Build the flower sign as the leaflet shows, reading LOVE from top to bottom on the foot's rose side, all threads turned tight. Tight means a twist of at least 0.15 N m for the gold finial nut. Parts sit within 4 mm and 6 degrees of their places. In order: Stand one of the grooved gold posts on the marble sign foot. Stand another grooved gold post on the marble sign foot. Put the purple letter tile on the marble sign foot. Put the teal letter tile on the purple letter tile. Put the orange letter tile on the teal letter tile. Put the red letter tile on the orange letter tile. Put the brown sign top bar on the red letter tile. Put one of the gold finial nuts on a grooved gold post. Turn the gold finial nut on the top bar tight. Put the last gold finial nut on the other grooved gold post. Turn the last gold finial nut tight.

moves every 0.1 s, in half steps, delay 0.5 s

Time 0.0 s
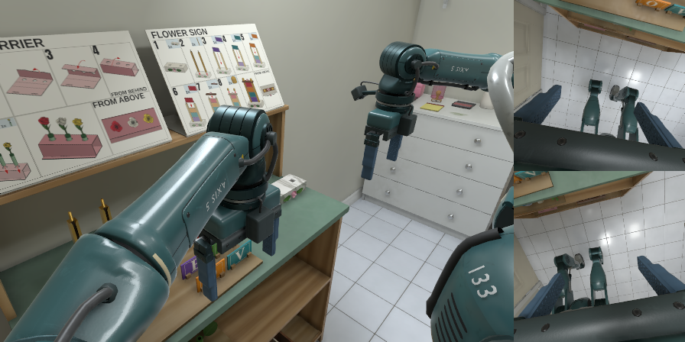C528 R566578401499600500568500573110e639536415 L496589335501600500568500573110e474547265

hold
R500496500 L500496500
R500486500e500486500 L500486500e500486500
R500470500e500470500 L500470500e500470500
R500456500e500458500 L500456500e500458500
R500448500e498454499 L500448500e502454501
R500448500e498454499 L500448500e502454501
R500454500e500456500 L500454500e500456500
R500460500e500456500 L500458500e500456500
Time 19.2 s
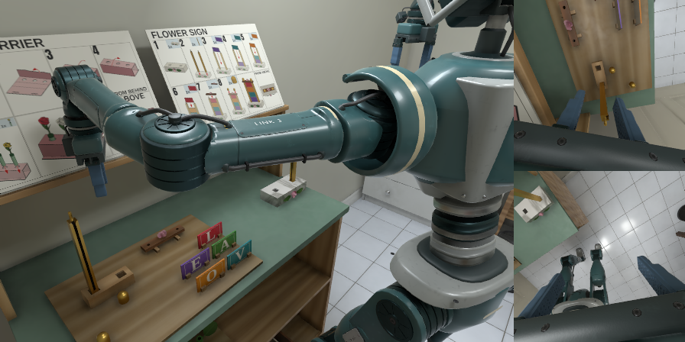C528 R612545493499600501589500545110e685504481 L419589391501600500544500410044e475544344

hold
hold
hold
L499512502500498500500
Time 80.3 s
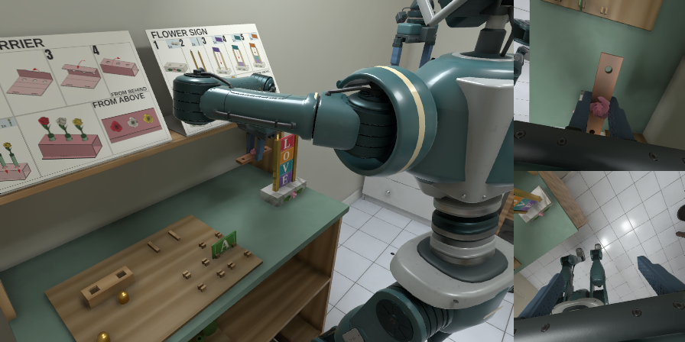C528 R612545493499600501589500545110e685504481 L502604470494600506427492568025e474541400

L543492586498502496500
L525510560499500497500
L512518535
L502516513
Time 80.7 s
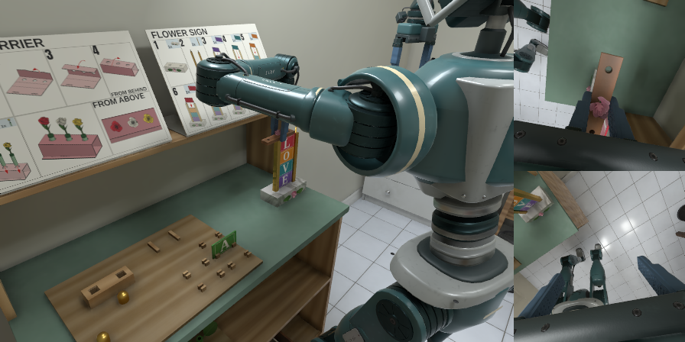C528 R612545493499600501589500545110e685504481 L520594482498600502426497568025e482537417

hold
hold
L500500500
L498500503
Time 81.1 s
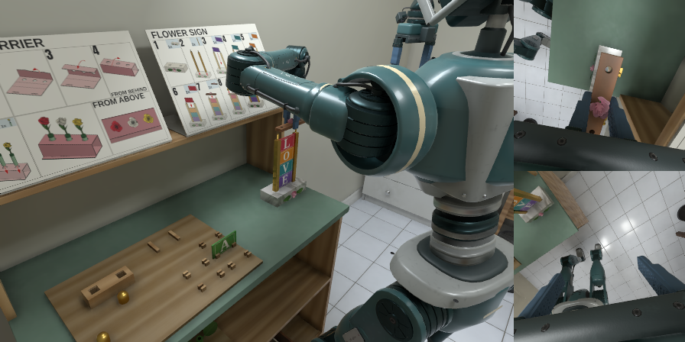C528 R612545493499600501589500545110e685504481 L530592499500600499427501568025e496536432

L490504510
L481508517
L484514516
L491518508
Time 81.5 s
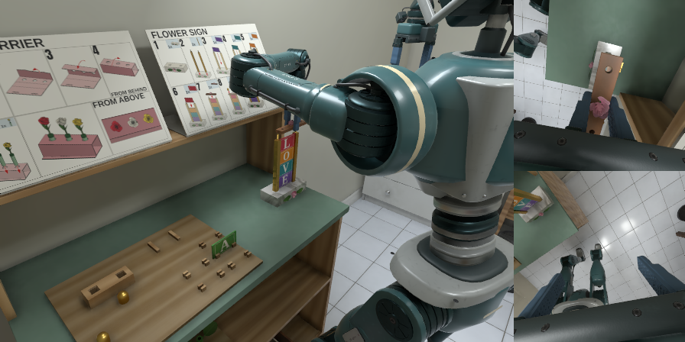C528 R612545493499600501589500545110e685504481 L530594500500600500427500568025e497537433

L496522502
L497524501
L500526500
L500526500
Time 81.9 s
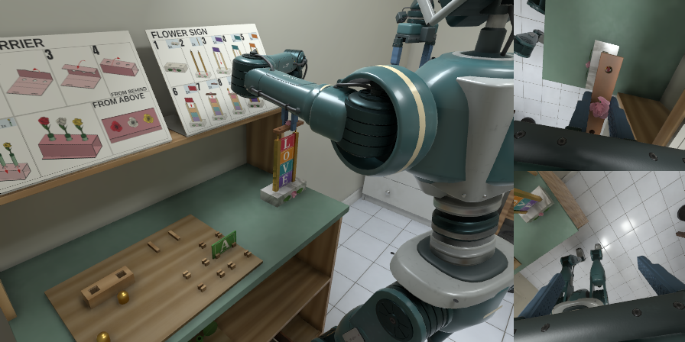C528 R612545493499600501589500545110e685504481 L528595503501600500427501568025e498538434

L502516501
hold
L500502500
hold
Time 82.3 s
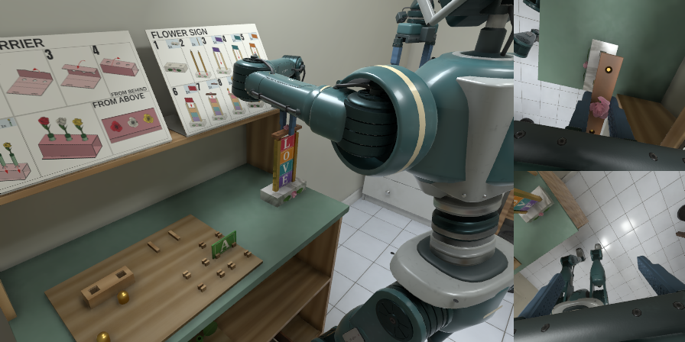C528 R612545493499600501589500545110e685504481 L527599503500600500427500568025e498540435

L500502500500500500519
hold
hold
hold
L500496500
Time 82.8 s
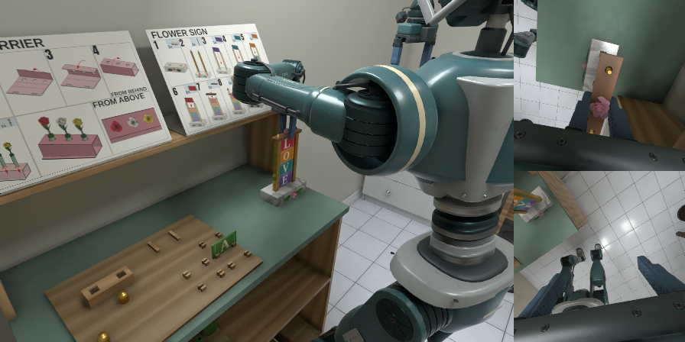C528 R612545493499600501589500545110e685504481 L527602504500600500427500568025e498542435

L500482500
L500462500
L498436499
L495424493500498500497
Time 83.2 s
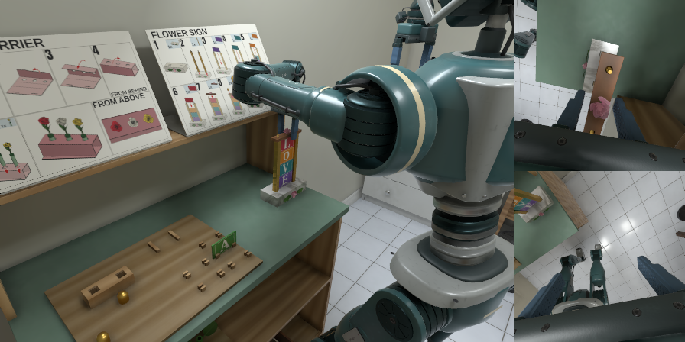C528 R612545493499600501589500545110e685504481 L527603504500600500427500568044e498542435

L486442460500488500500
L474470425498480499500
L463494403498474499500
L460510397500472500500
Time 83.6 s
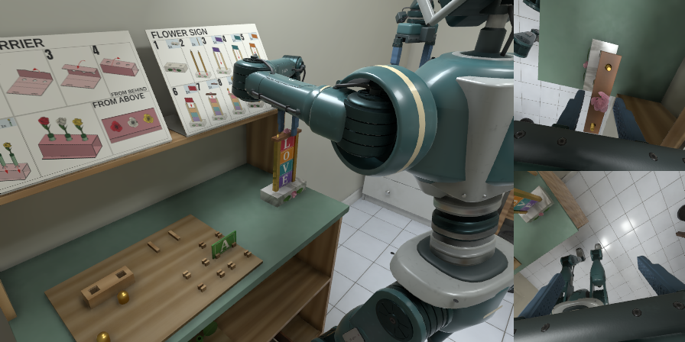C528 R612545493499600501589500545110e685504481 L527597504500600500427500568044e498540435

L457520397500470500500
L450524402498470499500e445504407
L442530407498470499500
L438536414498470499500
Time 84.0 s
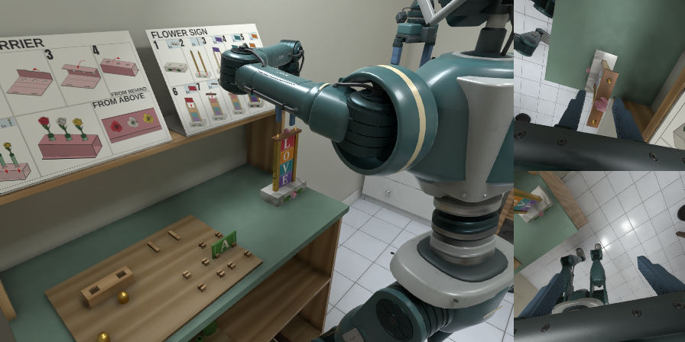C528 R612545493499600501589501545110e686504481 L523587493500600500421500561041e492534428

L434542419497470501500
L431544424497470501500
L427544426500472500500
L427544426500472500500
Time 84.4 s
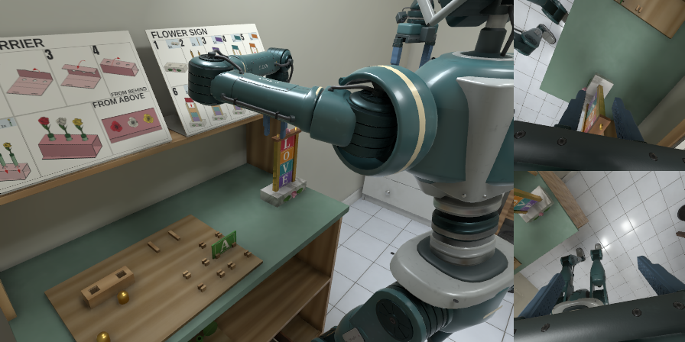C528 R612545493499600501589501545110e686504481 L515590475500600500411500545041e478535410

L427544426500472500500
L428544424497472501500
L429542427499472502500
L428544424500470500500
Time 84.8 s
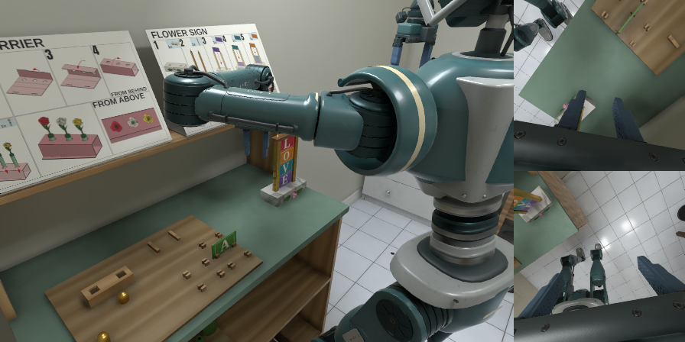C528 R612545493499600501589501545110e685504481 L499600456500600500402500522041e471539390

L428544424500470500500
L429544427499472502500
L429544427499472502500
L429544427500472500500
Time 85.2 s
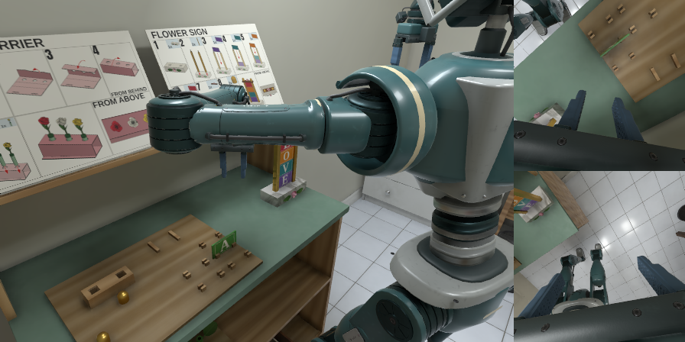C528 R612545493499600501589501545110e685504481 L484609441501600500400501502041e469544371

L429542427500472500500
L430542425499472502500
L428544424499472502500
L430542425500472500500
